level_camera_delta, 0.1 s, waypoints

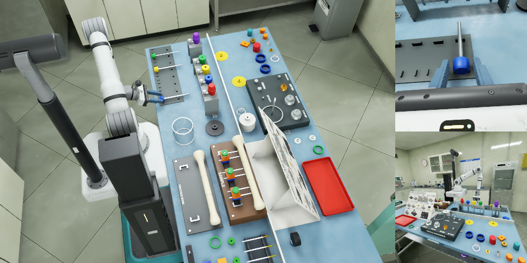R -272 1433 1204, 87 47 18, 20 0 -98, 42. Base. Camera 1466, -4 82 56, 100 5 0

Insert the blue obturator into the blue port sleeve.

R504508502500500501500 B500500500
